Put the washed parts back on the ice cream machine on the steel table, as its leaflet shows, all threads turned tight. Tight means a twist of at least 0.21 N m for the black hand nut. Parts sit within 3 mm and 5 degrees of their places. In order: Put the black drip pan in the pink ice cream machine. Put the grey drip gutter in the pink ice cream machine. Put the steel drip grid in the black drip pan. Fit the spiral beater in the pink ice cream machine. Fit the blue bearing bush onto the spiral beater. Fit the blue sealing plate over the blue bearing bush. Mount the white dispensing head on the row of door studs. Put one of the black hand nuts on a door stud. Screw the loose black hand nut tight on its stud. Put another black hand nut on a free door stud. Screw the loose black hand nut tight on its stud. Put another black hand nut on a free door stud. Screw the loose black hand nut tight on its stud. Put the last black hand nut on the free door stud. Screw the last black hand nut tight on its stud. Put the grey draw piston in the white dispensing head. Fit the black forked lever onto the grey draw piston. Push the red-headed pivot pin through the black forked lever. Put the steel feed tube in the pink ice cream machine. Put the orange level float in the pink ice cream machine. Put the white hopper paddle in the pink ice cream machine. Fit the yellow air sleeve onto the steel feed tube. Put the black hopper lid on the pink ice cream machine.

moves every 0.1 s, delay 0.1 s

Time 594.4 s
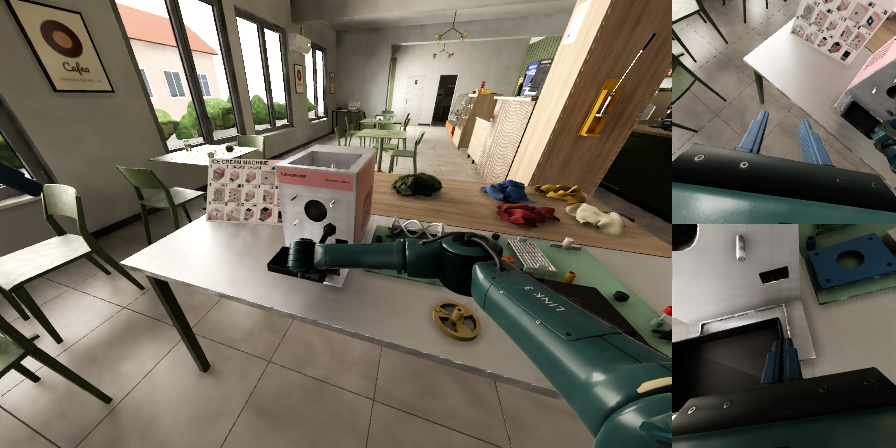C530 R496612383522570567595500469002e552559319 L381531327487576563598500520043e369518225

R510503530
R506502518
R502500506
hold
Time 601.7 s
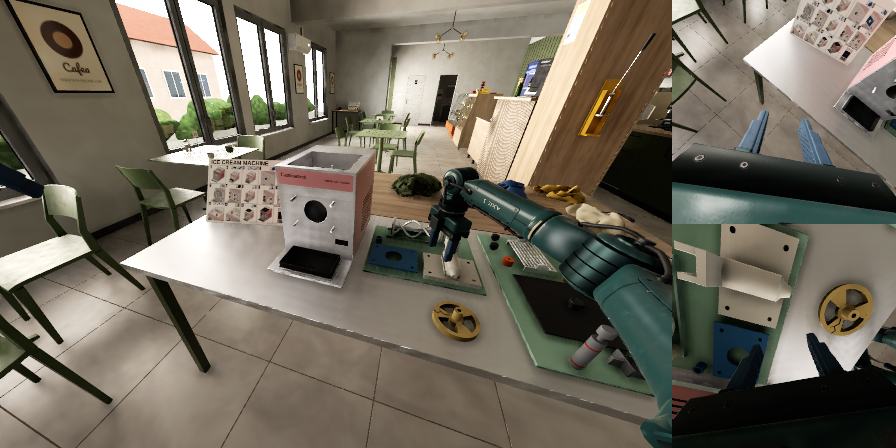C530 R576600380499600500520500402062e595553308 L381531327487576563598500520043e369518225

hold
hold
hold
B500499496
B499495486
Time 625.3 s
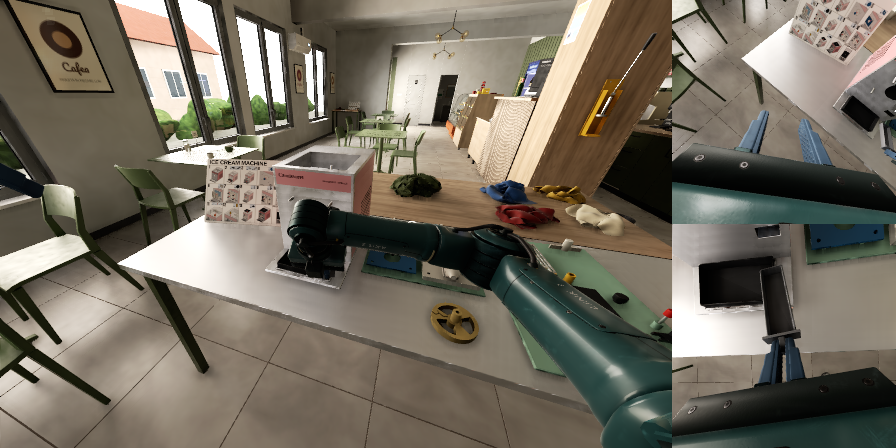C530 R493595355507590542599500484007e562557320 L381531327487576563598500520043e369518225

R507500527
R506500525
R503499515
R501499505
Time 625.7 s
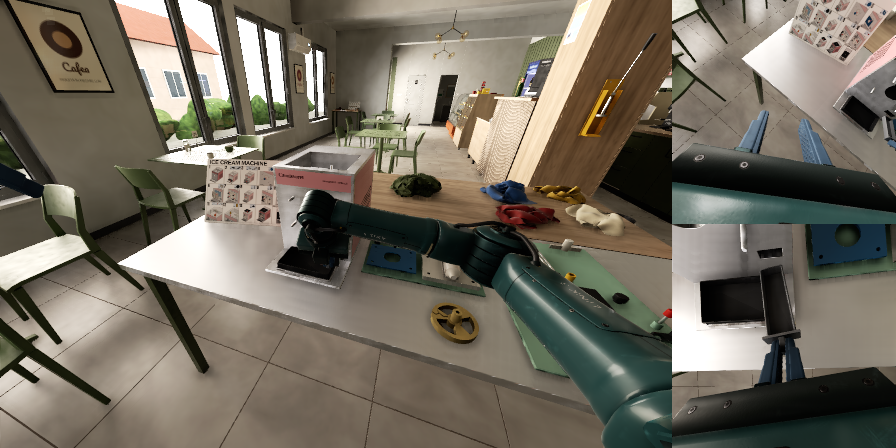C530 R495595364507591542599500483007e562556320 L381531327487576563598500520043e369518225

hold
hold
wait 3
R501503507
R502505513
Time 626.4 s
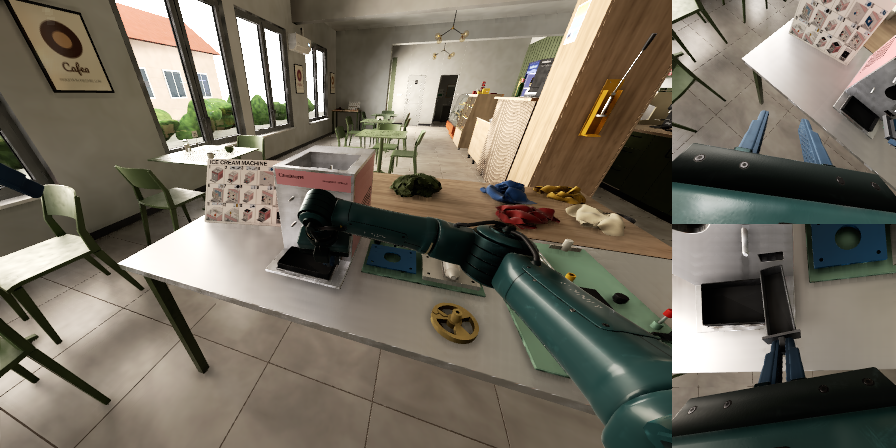C530 R496596366507590542599500484007e562556320 L381531327487576563598500520043e369518225

R502504511501501500500
R502501507
R502500505
R502499505
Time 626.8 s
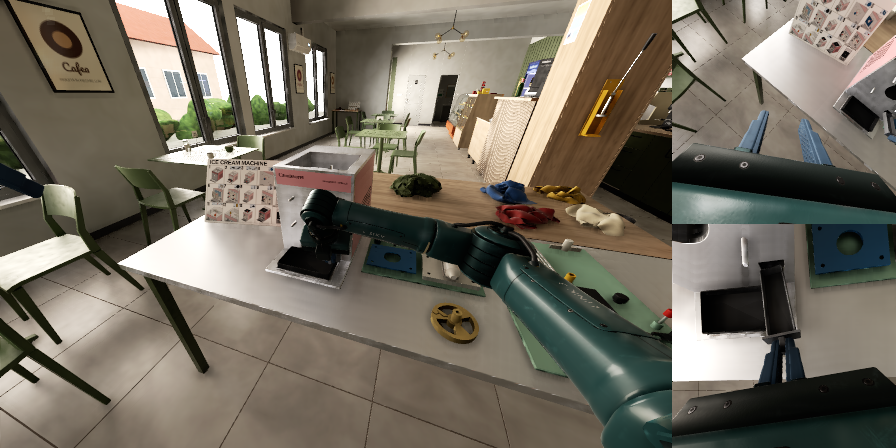C530 R497597369507590543598500483007e562556320 L381531327487576563598500520043e369518225

R501497503
R500495501
R502496499
R504498499
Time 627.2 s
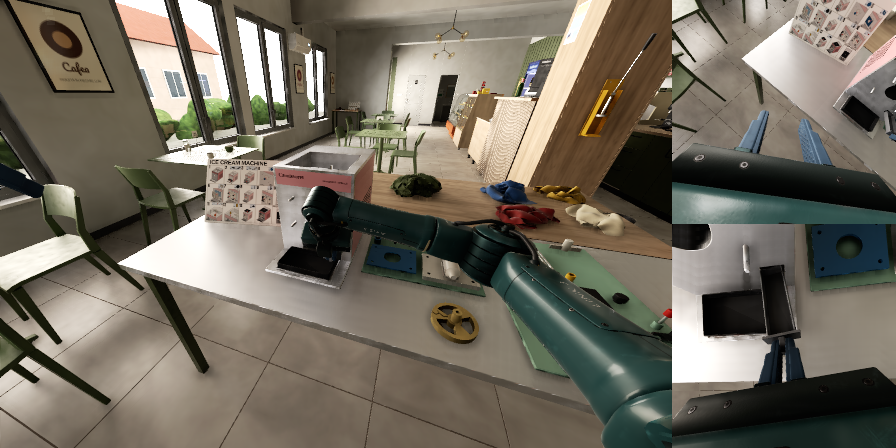C530 R497595370507590542599500483007e562555320 L381531327487576563598500520043e369518225

R499499501501504499500
R492499504501509499500
R489499505501511499500
R490500504502510500500
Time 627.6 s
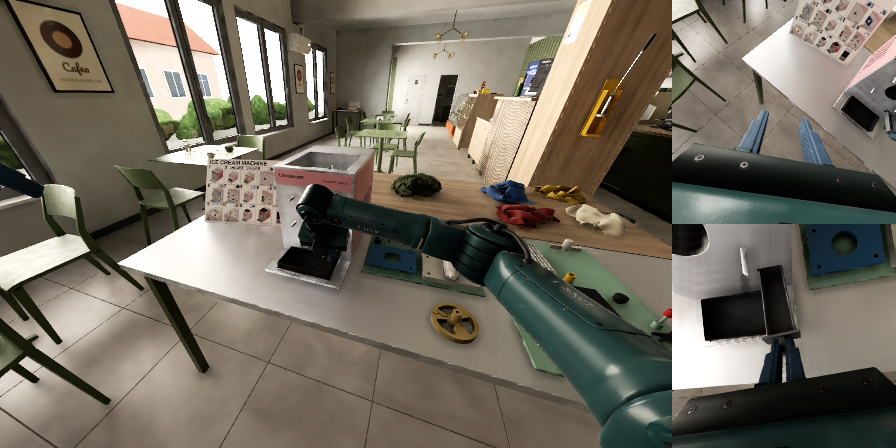C530 R495595371512590541596499473007e557555320 L381531327487576563598500520043e369518225

R494503502505506499500
R498507500507502498500
R500508499508500497500
R500509499508500497500
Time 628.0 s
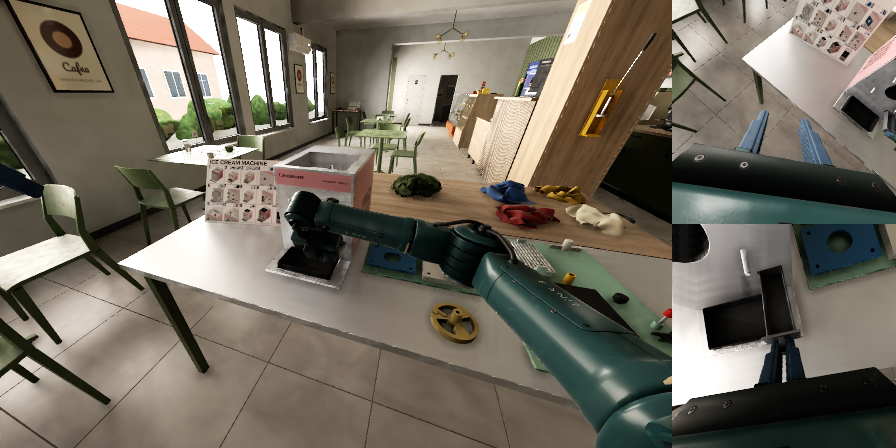C530 R493598371516586548595500468007e554556320 L381531327487576563598500520043e369518225

R500509500508500497500
R500509499508500497500
R500509499508500498500
R500509499508500498500
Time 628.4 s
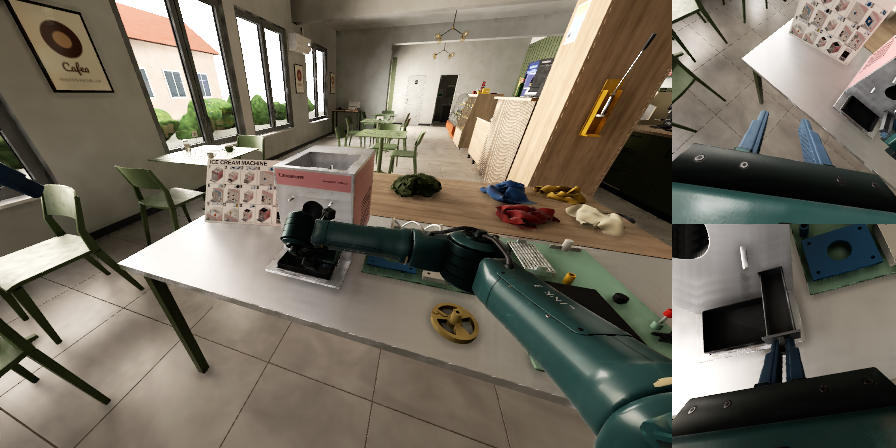C530 R493603371520578559595500468007e554559319 L381531327487576563598500520043e369518225

R500505499
hold
hold
R500501500501500499500
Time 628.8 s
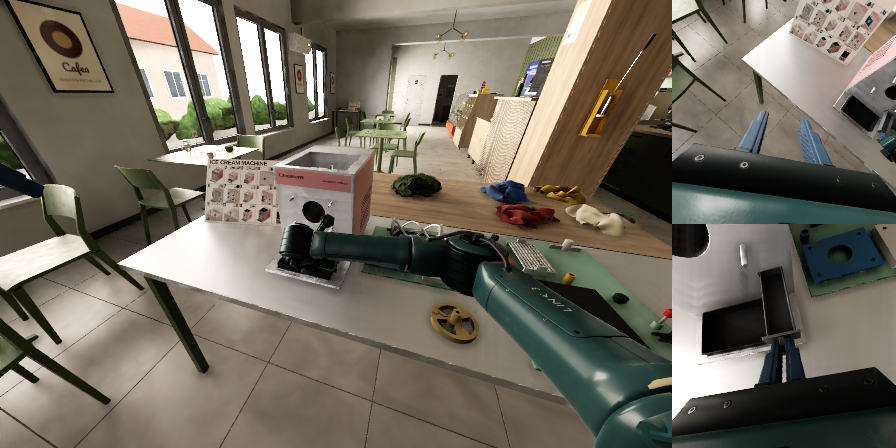C530 R493604371520577561595500468007e554560319 L381531327487576563598500520043e369518225

R500502501502500499500
R500503502502500499500
R500503503503500499500
R500504503503500499500
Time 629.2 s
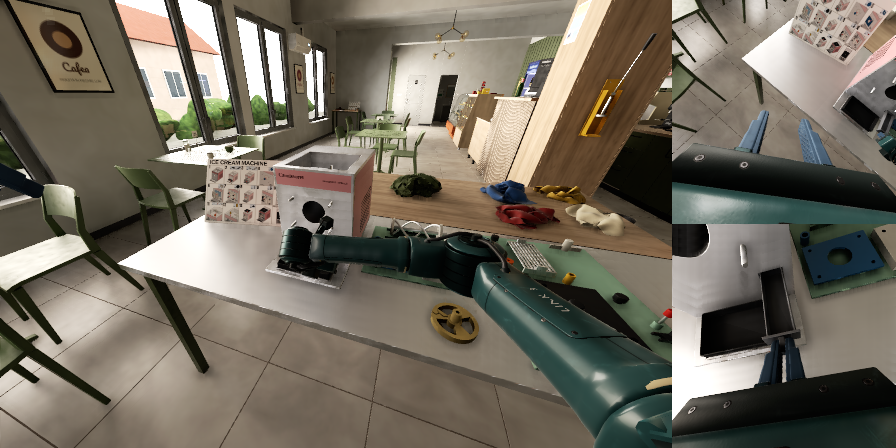C530 R493605372522575563595500468007e553560319 L381531327487576563598500520043e369518225

R500504503503500499500
R500504502503500499500
R501504502
R501504503502499499500
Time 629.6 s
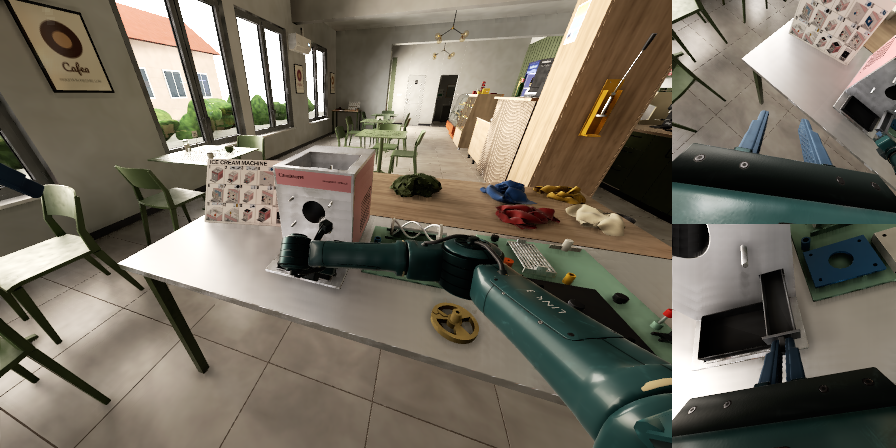C530 R493607373523572566595500468007e553561319 L381531327487576563598500520043e369518225

R501503503503499499500
R500502502
R500501501501500500500
hold
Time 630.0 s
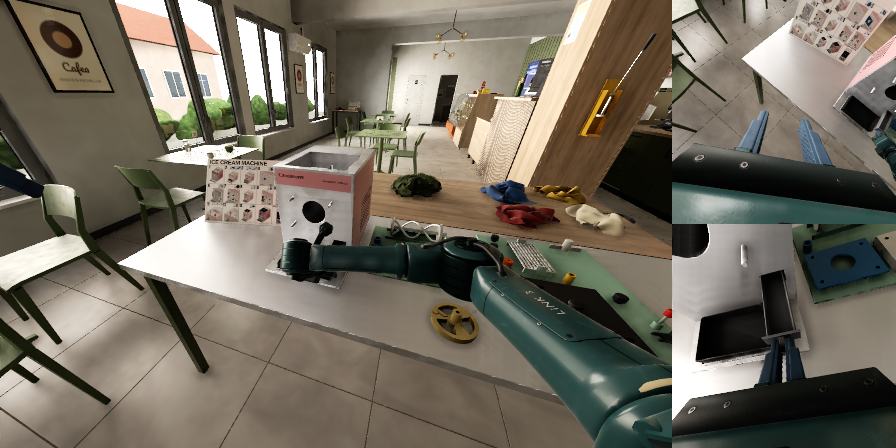C530 R493608374523570568595500468007e553562319 L381531327487576563598500520043e369518225

hold
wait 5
R502500504
R504500511500501500500
R505500518
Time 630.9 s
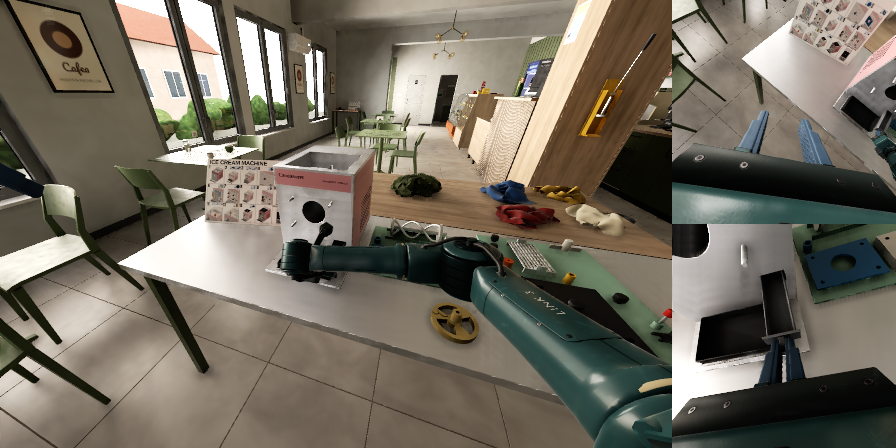C530 R494608375523570568595500468007e553562319 L381531327487576563598500520043e369518225

R506500521
R507501522
R508500524
R508500524
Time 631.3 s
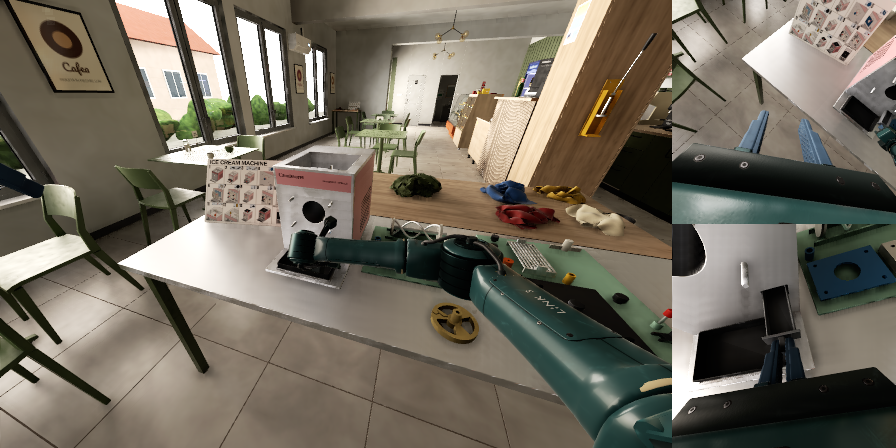C530 R497608385523570568595500467007e552561319 L381531327487576563598500520043e369518225

R508500524
R507500524
R508500525
R506500519
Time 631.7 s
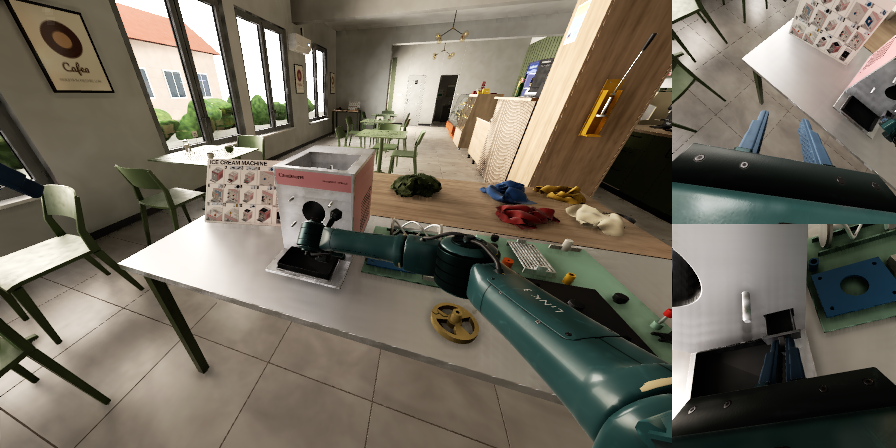C530 R501608397523570567595500467007e550560319 L381531327487576563598500520043e369518225

R503500508
hold
hold
hold
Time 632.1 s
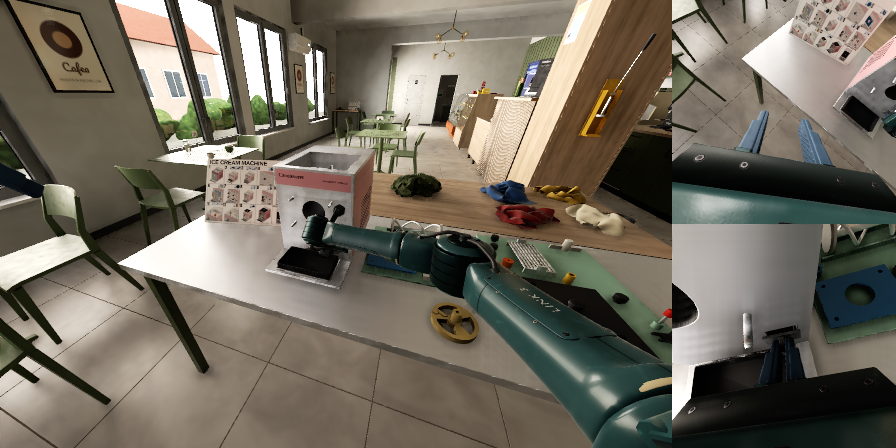C530 R502608399523570568595500468007e550560319 L381531327487576563598500520043e369518225

R500500501
R500500502
R501500503
R501500504
R501500504
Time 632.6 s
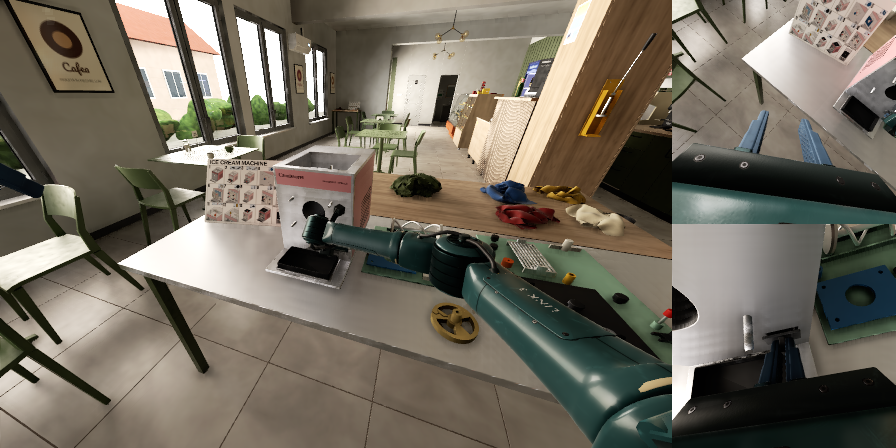C530 R502608400523570568595500467007e549560319 L381531327487576563598500520043e369518225

R501500504
R501500503
hold
hold
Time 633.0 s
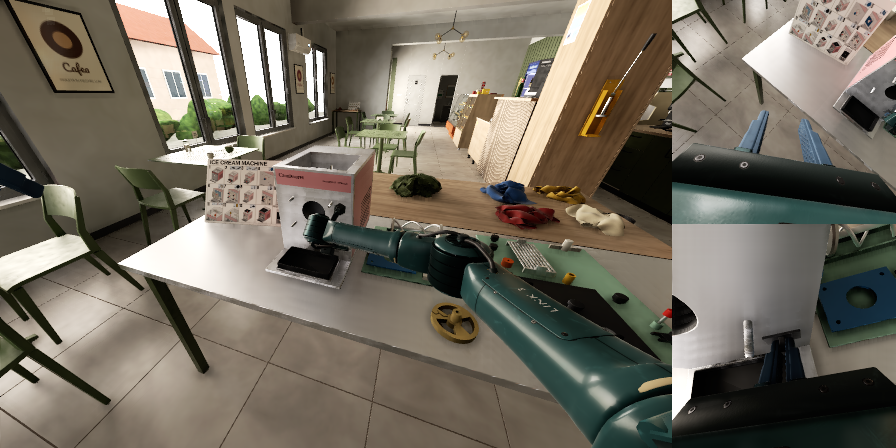C530 R502608401523570568595500468007e548560319 L381531327487576563598500520043e369518225

R500500501
R500500500500500500513
hold
hold
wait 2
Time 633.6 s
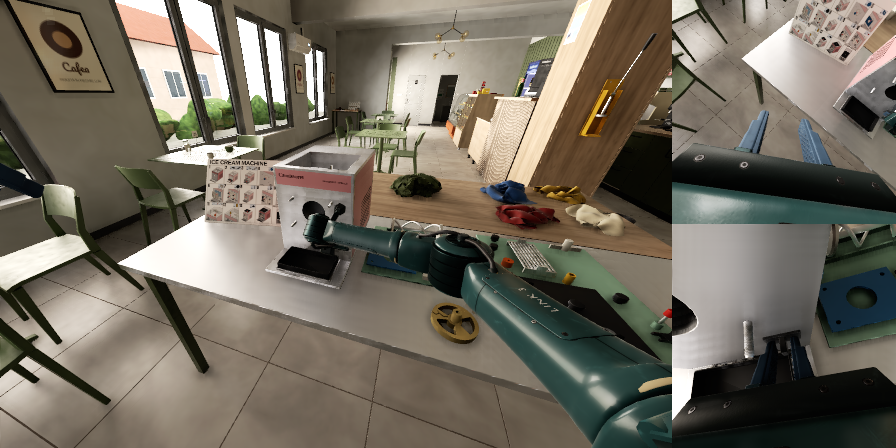C530 R502608401523570568595500468020e549560319 L381531327487576563598500520043e369518225

hold
R497496490
R493492480
R493490477
R496490479500501500500
